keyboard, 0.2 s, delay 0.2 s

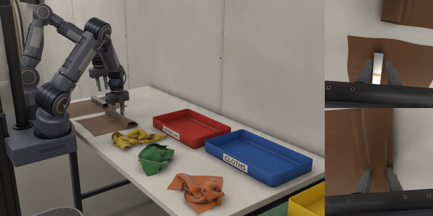R -236 670 1836, 0 100 0, 83 0 56, 33. L -337 583 2029, 8 100 5, -83 10 -55, 30. Base. Camera 1504, -1 33 94, 100 2 0

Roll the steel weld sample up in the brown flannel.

R> r2 w1 i2 l3 x6
